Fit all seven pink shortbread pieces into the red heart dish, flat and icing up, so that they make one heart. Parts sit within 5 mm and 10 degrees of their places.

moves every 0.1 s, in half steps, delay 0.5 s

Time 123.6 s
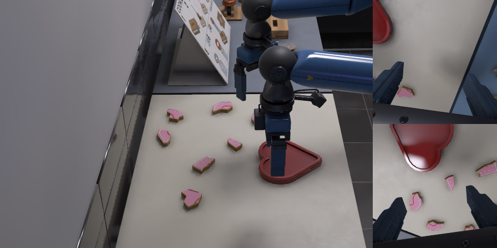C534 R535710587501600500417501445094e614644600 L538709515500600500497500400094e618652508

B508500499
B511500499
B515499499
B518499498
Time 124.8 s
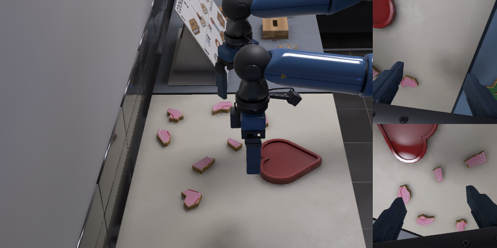C534 R523709590500600500416500445094e602644601 L525709518500600500496500400094e606652509

B531499496
B531499496
B530499497
B529499497
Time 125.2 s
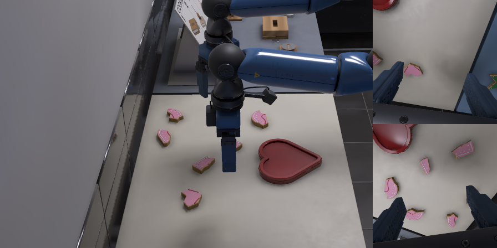C534 R510709592500600500416500446094e591644603 L512709520500600500495500400094e593652511

B529499497
B527499497
B525499497
B523500497
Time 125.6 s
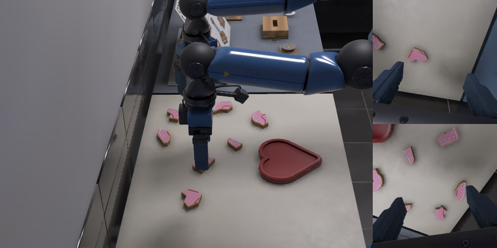C534 R497709595500600500415500447094e577644605 L497709523500600500494500400094e579652513

B522500498
B519499498
B516499499
B513500499
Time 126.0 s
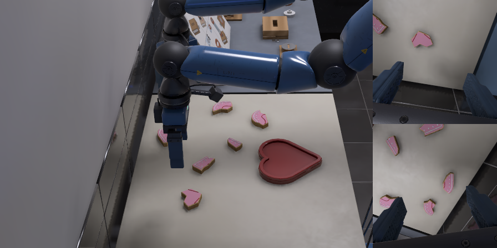C534 R485710598501600500415500448094e565644607 L485710526500600500493500400094e565652515

B510500499
B507500499
hold
hold
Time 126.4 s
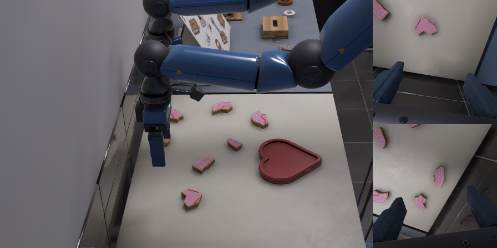C534 R476710600501600500414500449094e556644609 L475710528500600500492500400094e555652517

hold
R502500500 L502500500
R500510500e500512500 L500510500e500512500
R500526500e500528500 L498526500e500526500
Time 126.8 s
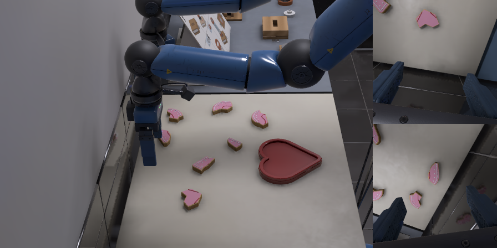C534 R472710601501600500414500449094e551644610 L471710529500600500492500400094e551652518

R500540500e500538500 L500538500e500538500
R498546500e498538500 L500546500e500540500
R500548500e498538500 L500550500e500540500
R502542500e500538500 L500544500e500540500
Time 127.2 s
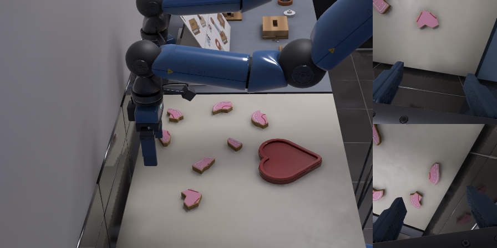C534 R472710601500600500414500449094e551644609 L472710528500600500492500400094e551652518

R502538500e500540500 L502538500e500540500
R500538500e500540500 L502536500e500540500
R500538500e500540500 L500538500e500540500
R500536500e500540500 L500538500e500540500
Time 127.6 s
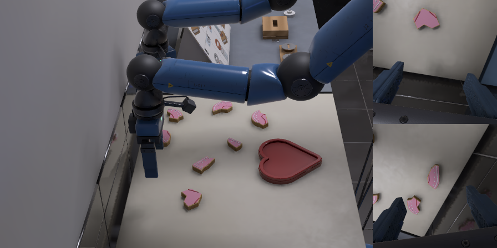C534 R472719601501600500414500449094e551652610 L471719528500600500492500400094e551659518

R500540500e500540500 L500538500e500540500
R500540500e500540500 L500538500e500540500
R500538500e500540500 L502540501e500540500
R500536500e500540500 L502538501e500540500
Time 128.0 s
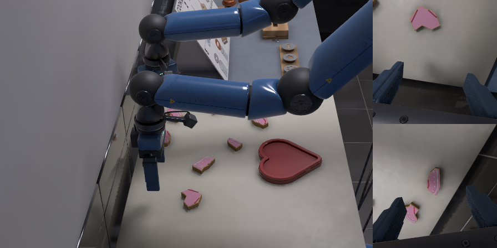C534 R472729601500600500414500449094e551660609 L471728528500600500492500400094e551668518

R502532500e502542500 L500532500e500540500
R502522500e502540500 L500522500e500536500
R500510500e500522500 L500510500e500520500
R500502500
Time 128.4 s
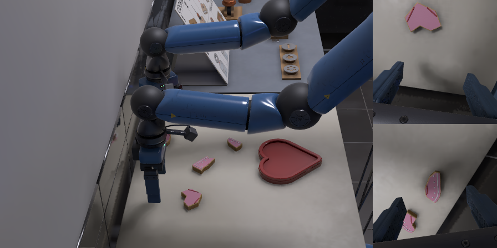C534 R472738601500600500414500449094e551669609 L471737528500600500492500400094e551677518

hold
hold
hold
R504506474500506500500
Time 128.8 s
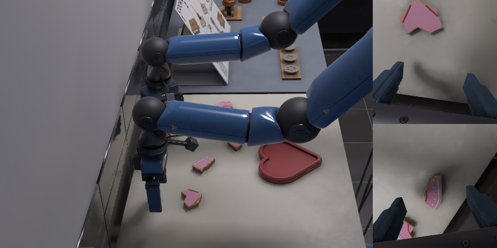C534 R472743600500600500414500449094e551678609 L471743529500600500492500400094e551686518

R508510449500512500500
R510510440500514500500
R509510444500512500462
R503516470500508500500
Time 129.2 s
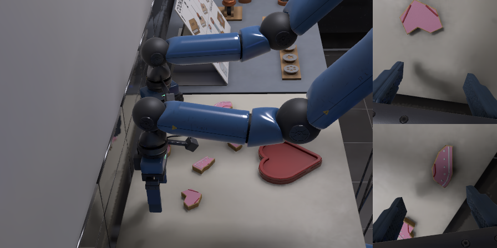C534 R472744600500600500414500449094e551679609 L471744529500600500492500400094e551687518

R496522501500502500460
R493526514
R495526512500500502467
R499518506
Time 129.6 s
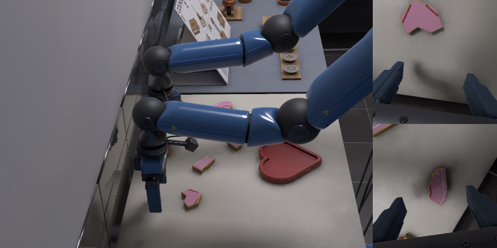C534 R474746590500600500410500456094e552679605 L471744529500600500492500400094e551687518

R500508502
hold
R500500500
R500500500500500500484
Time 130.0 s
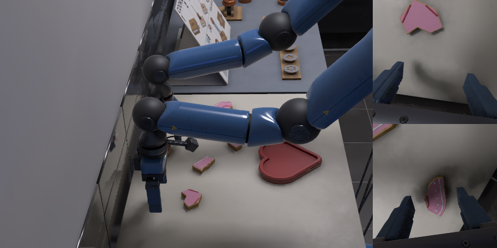C534 R473751590501600500409501458060e550676604 L471744529500600500492500400094e551687518

hold
R500500500
hold
hold
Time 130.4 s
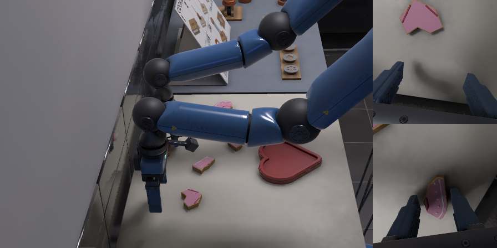C534 R473753590500600500409500458048e550676604 L471744529500600500492500400094e551687518

hold
R500482500
R502466500 L502500500500502500500
R513462495500492500500 L505496503500510500500
R532464486500482500500 L510494506500524500500
R558472476500464500500 L517496510500548500500
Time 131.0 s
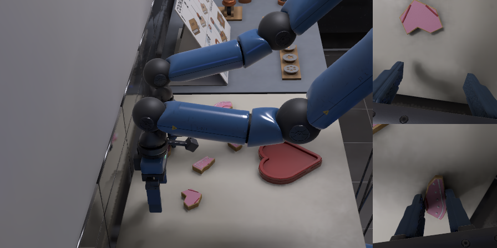C534 R473753590500600500409500458034e549676604 L471744529500600500492500400094e551687518

R582484465500448498500 L524498515500568500500
R595494460500442498500 L529498518500576500500
R597498460500440500500 L531500517500580500500
R597500460500438500500 L529500518500582500500
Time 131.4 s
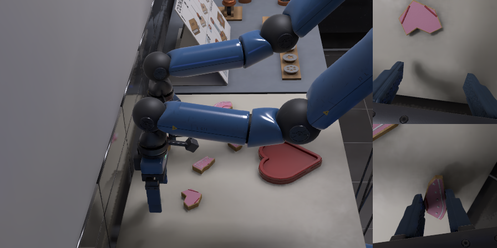C534 R474747590500600500410500456034e552679604 L472744529500600500488500401094e551687518

R599502459500438498500 L529500518500582500500
R599502457500438498500 L527500518500580500500
R599502457500438498500 L528500520500580500500
R597502458502438500500 L530500520500582500500
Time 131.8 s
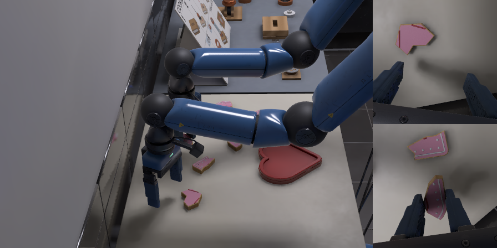C534 R490743583500600500431500428034e567691603 L476743532500600500445500417094e555690519

R597502460502440500500 L529498518500582500500
R597502460500440498500 L529500518500582500500
R597504460500440498500 L529500518500582500500
R595506460500440498500 L529500518500578498500
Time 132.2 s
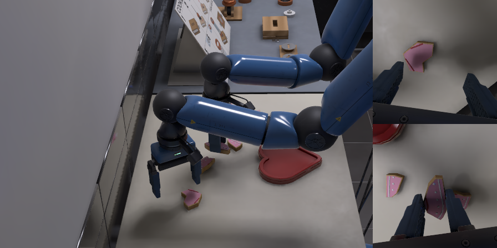C534 R509743575500600500466500406034e584701603 L482743535500600500409500458094e561694520

R587506462500444498500 L525498517500572500500
R565506472500460498500 L519500512500556500500
R539504484500476500500 L512500507500534500500
R517502492500488500500 L505500503500516500500
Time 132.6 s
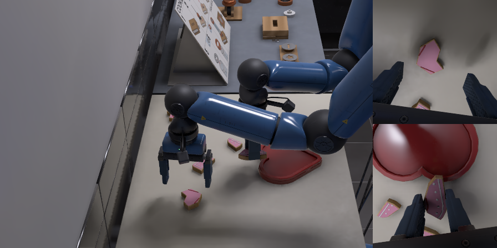C534 R533743564500600500518500402034e599705605 L489743540500600500404500527094e566697521

hold
hold
hold
R499500502
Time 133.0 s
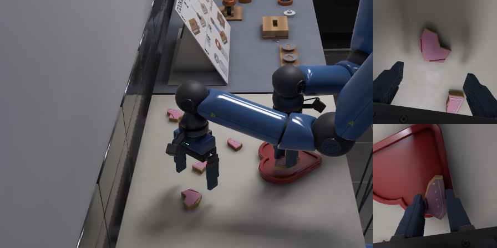C534 R551744557500600501555500416034e608707608 L495743543500600500431500572094e570699521

R495502505
R493504506
R495506505500498500500
R497512503
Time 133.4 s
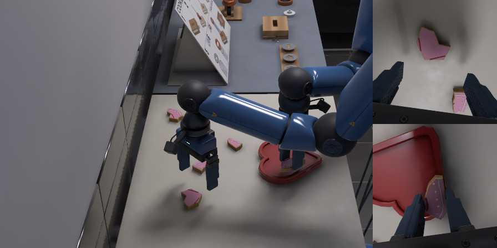C534 R554745556500600501559501419034e609707609 L495743544500600500436500577094e571699521

R500518502
R502518500
R500514500
R500508500
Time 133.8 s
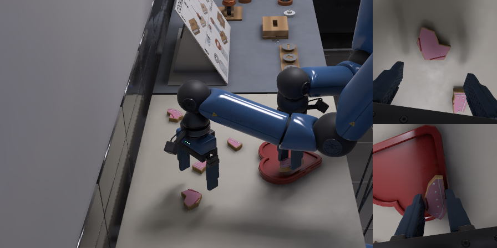C534 R553745557500600501559500419034e609707609 L495743544500600500436500577094e571699521

R500504500500500500507
hold
hold
hold
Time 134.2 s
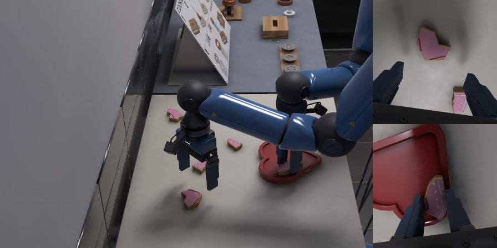C534 R552749557500600501560500420034e610708610 L495743544500600500436500577094e571699521

R500500500
hold
hold
R500482500
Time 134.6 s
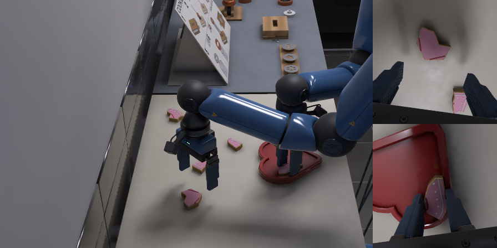C534 R552750557500600501560500420041e610708610 L495743544500600500436500577094e571699521

R499466502500502500540
R488466511500510500540
R475474525500520500540
R450486549500538500540
R429496571500554500540
R417500582500562500537
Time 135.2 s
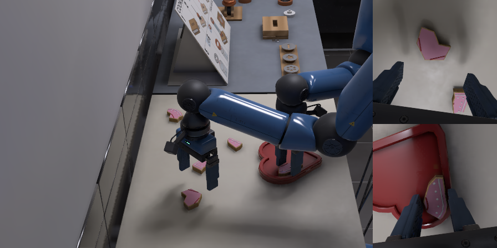C534 R552749557500600501560500420041e610708610 L495743544500600500436500577094e571699521

R412500585500566500500
R412500585500568500500
R414500585500566502500 L500498500
R414500585502566501500
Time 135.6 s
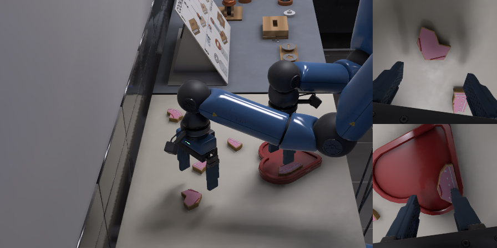C534 R546743563500600500545500411057e607707609 L495743544500600500436500577094e571699521

R412500585502568500500
R410498586500568502500
R412500585500566502500 L499500504
R412504585502566500500 L500500518
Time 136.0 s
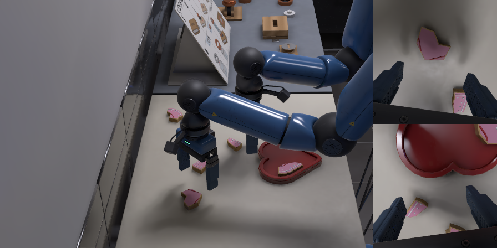C534 R530743579501600499504499400094e599706610 L495743544500600500436500577094e571699521

R414506585502566500500 L504500540500498500500
R415508583500564502500 L505502577500496500500
R420510577500560502500 L505504604
R441508560500546502500 L503510590500498500500
